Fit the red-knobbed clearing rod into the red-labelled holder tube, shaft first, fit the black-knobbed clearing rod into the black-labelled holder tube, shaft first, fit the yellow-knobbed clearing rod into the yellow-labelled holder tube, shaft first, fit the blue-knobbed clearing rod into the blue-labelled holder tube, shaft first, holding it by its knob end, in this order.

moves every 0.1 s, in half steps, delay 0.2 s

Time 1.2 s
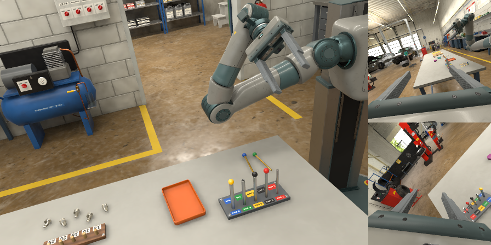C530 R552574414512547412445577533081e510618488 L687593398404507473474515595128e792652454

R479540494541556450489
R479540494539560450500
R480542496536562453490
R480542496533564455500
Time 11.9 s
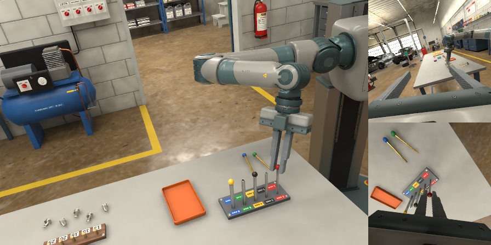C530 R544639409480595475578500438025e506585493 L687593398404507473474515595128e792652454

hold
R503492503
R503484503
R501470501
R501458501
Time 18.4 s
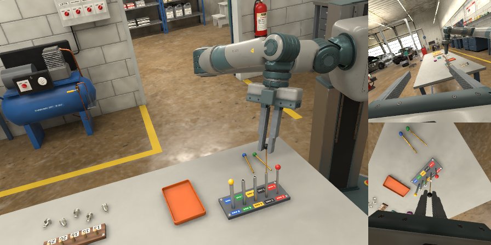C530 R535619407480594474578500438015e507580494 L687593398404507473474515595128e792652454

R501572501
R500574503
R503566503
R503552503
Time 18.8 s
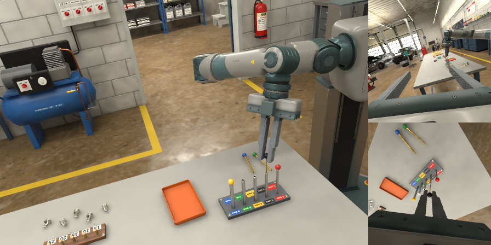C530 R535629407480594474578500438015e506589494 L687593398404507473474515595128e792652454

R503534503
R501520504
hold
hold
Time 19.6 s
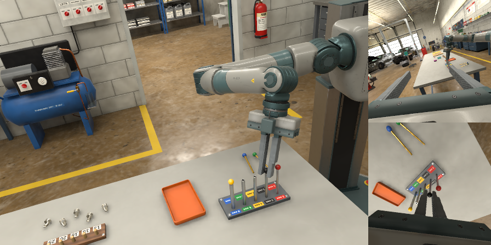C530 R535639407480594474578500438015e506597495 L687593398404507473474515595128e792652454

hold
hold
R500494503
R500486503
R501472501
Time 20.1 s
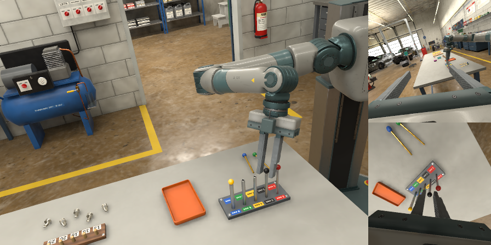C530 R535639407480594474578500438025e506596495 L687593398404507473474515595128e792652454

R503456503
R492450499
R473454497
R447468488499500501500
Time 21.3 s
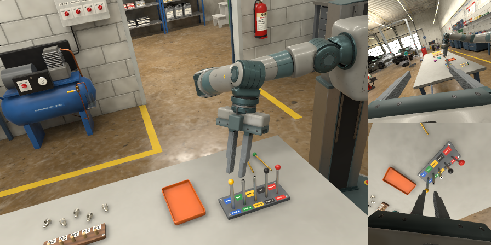C530 R511631400479594472578499438025e506600495 L687593398404507473474516595128e792652454

R500538503
R501524501
hold
hold
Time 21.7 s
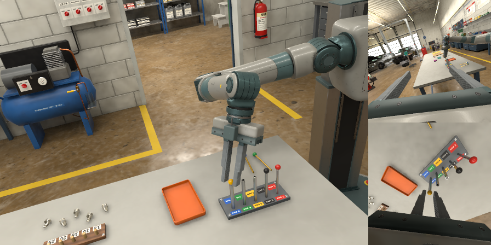C530 R509638400478594472578500438025e506605496 L687593398404507473474515595128e792652454

R503498503
R501498504
hold
hold
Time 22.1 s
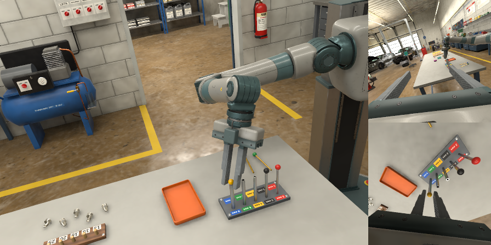C530 R509639400478593472578500438025e506606496 L687593398404507473474515595128e792652454

R503498503500500500486
hold
hold
hold
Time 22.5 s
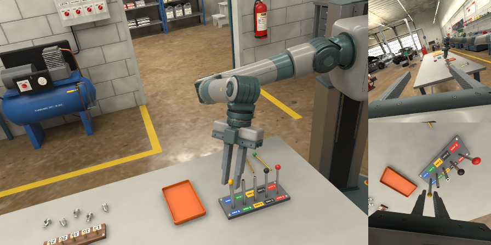C530 R509639400478593472578500438015e506606496 L687593398404507473474515595128e792652454

R501496501500500500496
R501488501
R501474501
R503454503
R501434504
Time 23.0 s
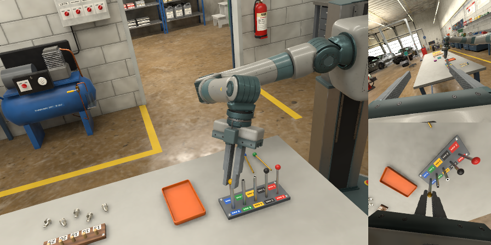C530 R509638400478594472578500438015e506605496 L687593398404507473474515595128e792652454

R501418504
R501408504
R503408503
R504414502
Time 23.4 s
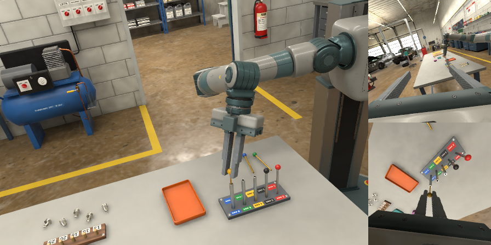C530 R509626400478594472578500438015e506595495 L687593398404507473474515595128e792652454

R512430505
R521448508
R536466514
R549480516
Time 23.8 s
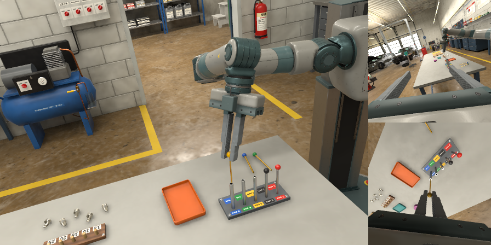C530 R511614400478593472578500437015e506584495 L687593398404507473474515595128e792652454

R557488519
R560494519
R557496519
R550500517
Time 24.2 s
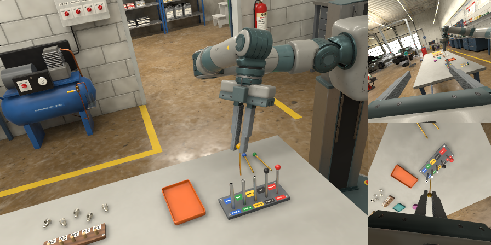C530 R519611402477593472578500437015e506581495 L687593398404507473474515595128e792652454

R537502512
R525502510
hold
R507500505
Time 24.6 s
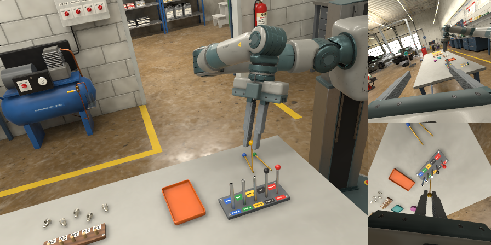C530 R526612404478593472578500438015e507579495 L687593398404507473474515595128e792652454

hold
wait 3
R501500501
R501504501
R501508501
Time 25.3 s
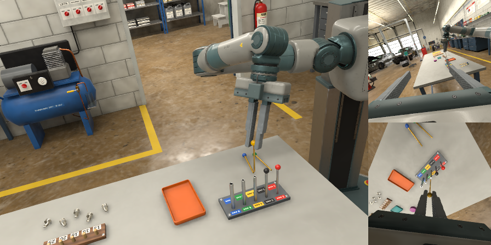C530 R527612405478594472578500438015e507579495 L687593398404507473474515595128e792652454

R503510503
R503510503
R503510503
R503508503
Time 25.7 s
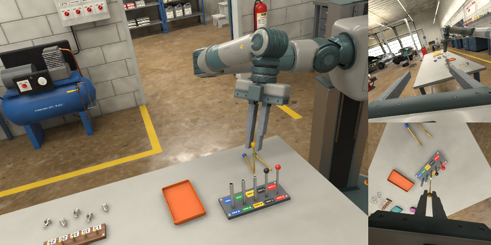C530 R527614404478594472578500438015e506581495 L687593398404507473474515595128e792652454

R503508503
R503508503
R501508501
R501508501
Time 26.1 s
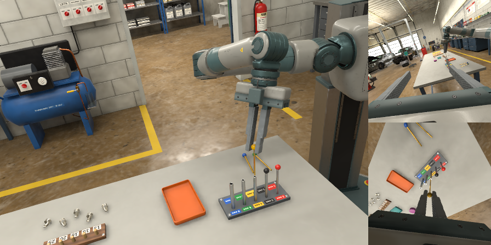C530 R527616404478594472578500438015e506582495 L687593398404507473474515595128e792652454

R501508501
hold
hold
hold
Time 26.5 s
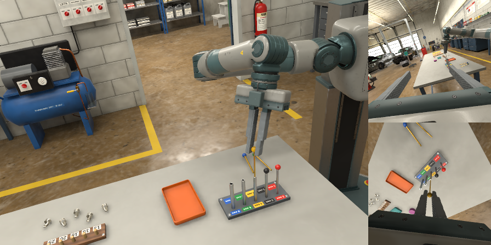C530 R527618404478594472578500438015e506584495 L687593398404507473474515595128e792652454

hold
R501508504
R501522504
R501542504
R500560503
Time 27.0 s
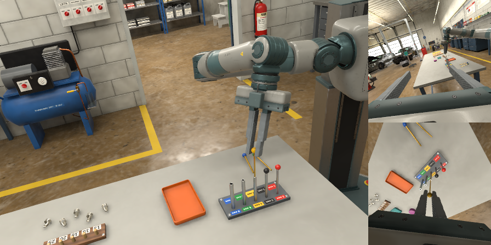C530 R527619404478594472578500438015e506586495 L687593398404507473474515595128e792652454

R500572503
R500576503
R503566503e501550501
R503550503499500501505e501536504
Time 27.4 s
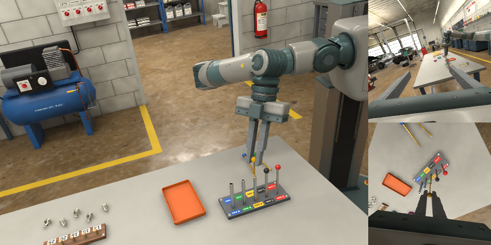C530 R526629404478594472578500438015e506596495 L687593398404507473474515595128e792652454

R503532503e501520504
R503518503
R503508503
hold
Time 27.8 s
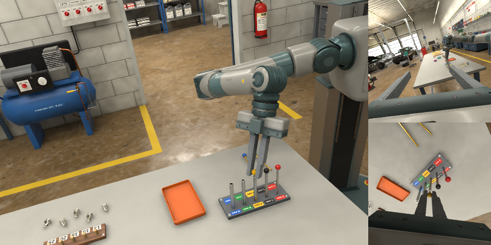C530 R527638404478593472578500438015e506602496 L687593398404507473474515595128e792652454

hold
hold
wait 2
R500498503500500500510
hold
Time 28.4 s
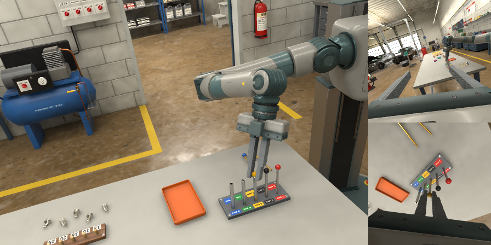C530 R527639404478593472578500438015e506603496 L687593398404507473474515595128e792652454

hold
hold
R503492503
R503484503
R503470503
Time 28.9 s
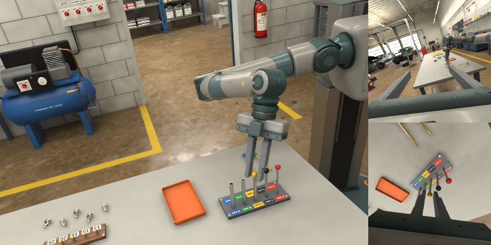C530 R526639404478593472578500438025e506603496 L687593398404507473474515595128e792652454

R503456503
R503454513500498500500
R504460531500494500500
R503476558501484499500
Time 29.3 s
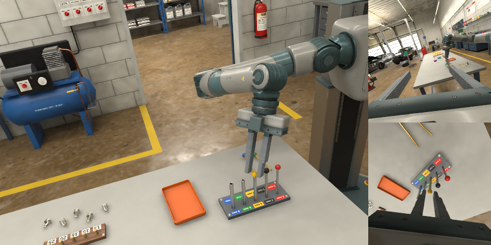C530 R527633405478593472578500438025e506599495 L687593398404507473474515595128e792652454

R506494585504472499500e510612529
R507510601504464499500e512604550
R505518605503462500500e509578577
R505522602503462500500e510558587
